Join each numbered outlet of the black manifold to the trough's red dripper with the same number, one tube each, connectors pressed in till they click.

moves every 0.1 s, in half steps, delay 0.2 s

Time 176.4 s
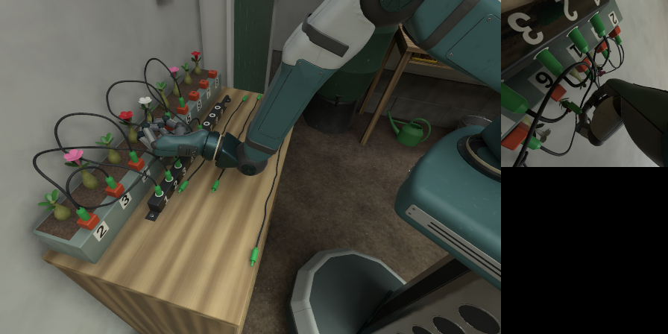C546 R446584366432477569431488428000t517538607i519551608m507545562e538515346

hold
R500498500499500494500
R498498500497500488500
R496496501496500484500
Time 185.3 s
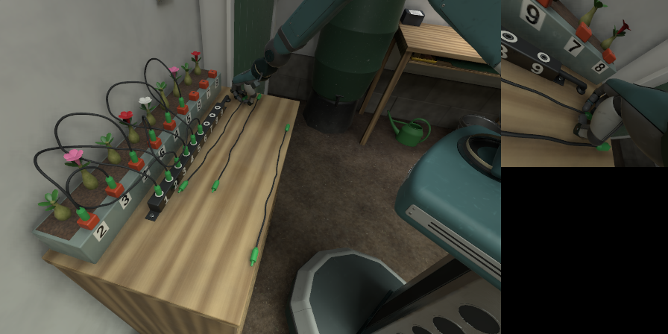C546 R496622447504600504423501564000t518535606i519557608m507544574e563505387

Rt500497500i501495500
Rt501502498i501496498m500500499
Rt501507496i501494496m500500497
Rt501509496i501494496
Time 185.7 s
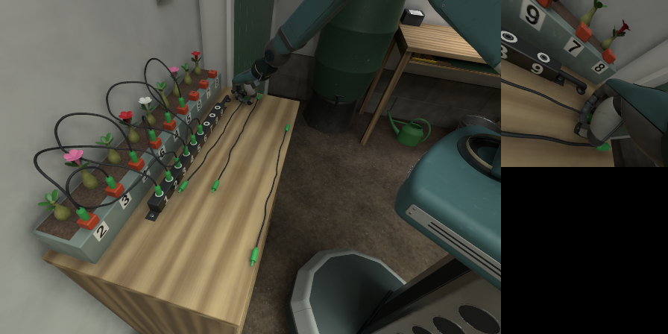C546 R496622447504600504423501564000t517534606i519552608m507544574e563505387

Rt501507497i501495497m500500497
Rm500500497
Rm500500497
Rm500500497
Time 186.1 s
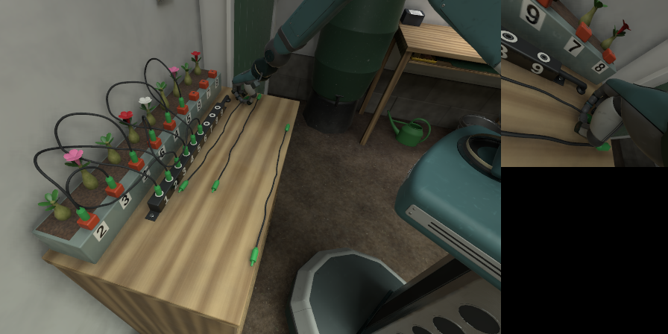C546 R497622447504600504423501564000t518537606i519552607m507544571e563505387

Rm500500497
R500496500m500500497
R500474500i501494497m500500497
R503452497501502504500m500500497
R518442481499514515500
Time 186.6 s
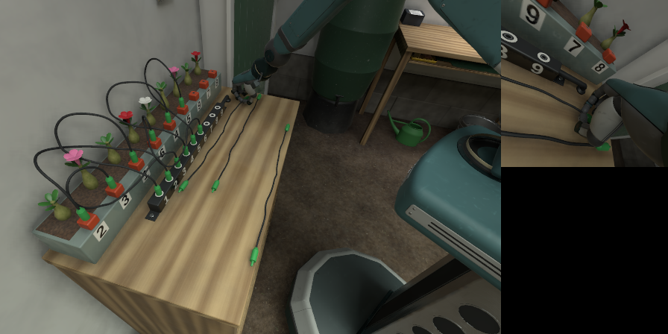C546 R497622447504600504423501564000t518537606i519552607m507544566e563504387

R530448462496526528500t500507497m500501498
R518452440493532541500
R498456422490534550500t500508497i501493496
R485460415487532555500t501510496i502491495
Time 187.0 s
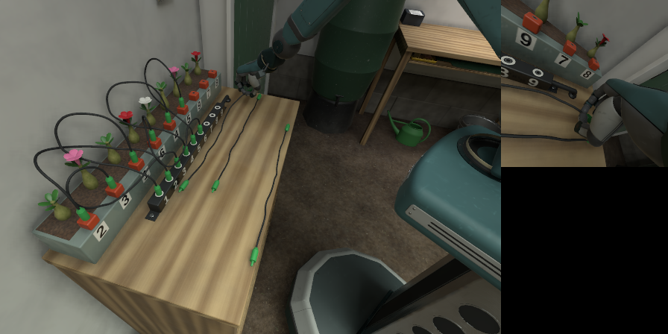C546 R500611442490599503433491573000t518537606i519552608m507544563e569493380

R483466414483528556500t501511495i502490494
R481472414481524556500t501512493i502488492
R479476415477520559500t502514492i503487491
R479484415475516560500
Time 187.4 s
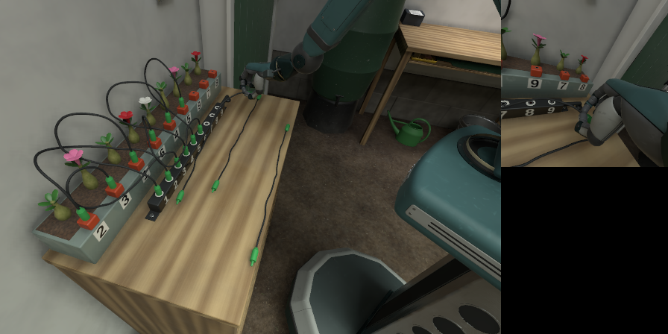C546 R496602424453588499457478587000t518538606i519552608m507545563e570487373

R479490415473512558500i502487491
R476494417469508559500
R467496426467504558500t502514492i503487491
R440500457468502555500
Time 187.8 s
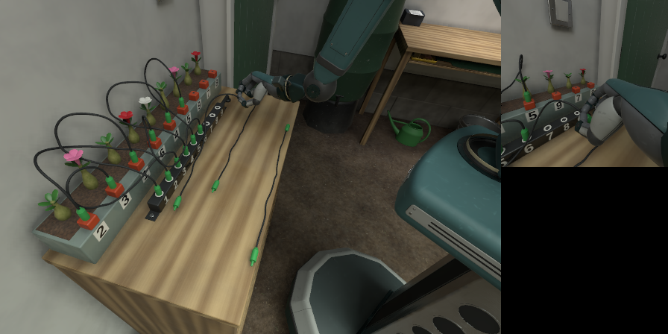C546 R491597407421560492476481595000t518538606i519551608m507545563e563491370

R415506488469500549500
R409518508474500537500t501513493i502488492
R420526518483500525500t502514492i503487491
R441530519493500514500
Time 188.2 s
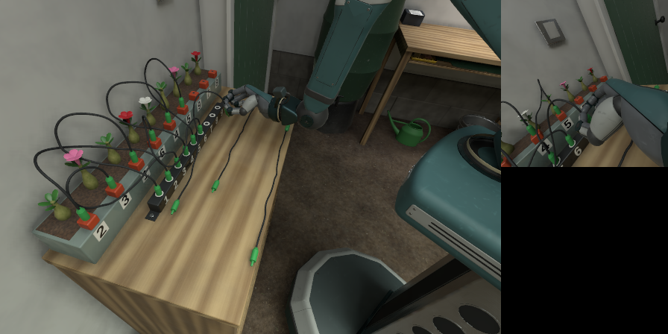C546 R477596399405525484482496598000t518538606i519551608m507545563e551504370

R460532514
R479522507500500500500
Rt501510495i502490494m500500499
R500502502t500506497i501494496
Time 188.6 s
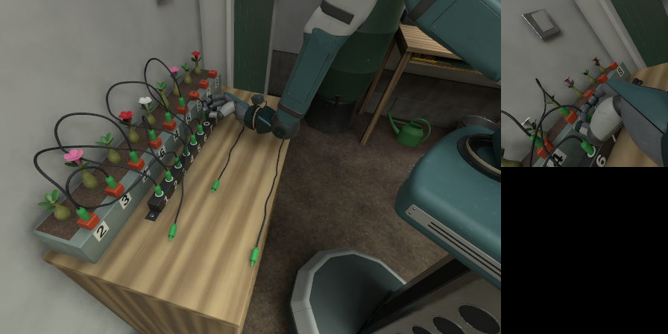C546 R466602402403515482482499598000t518538606i519551608m507545563e546513371

hold
hold
hold
hold
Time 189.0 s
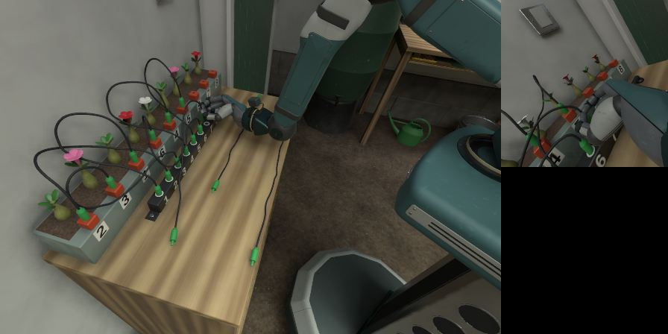C546 R466602402403516482482499598000t518538606i519552608m507545562e546513371

hold
hold
hold
hold
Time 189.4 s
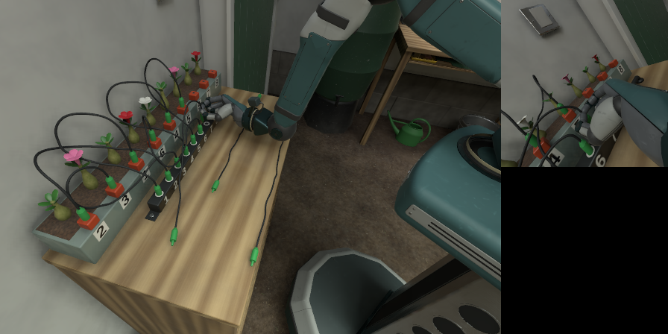C546 R466602402403516482482499598000t518538606i519552608m507545562e546513371

hold
R500498500505500495500
R500494500512498489500
R502494500516498488500
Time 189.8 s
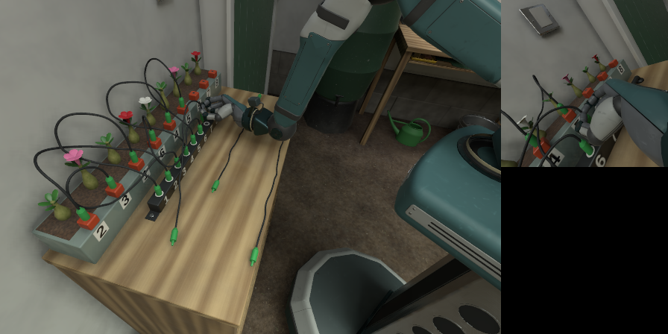C546 R466602402403516482482499598000t518538606i519552608m507545562e546513371

R502494500516498488500
R502494500513498486500
R502494500511498487500
R500496500508498492500
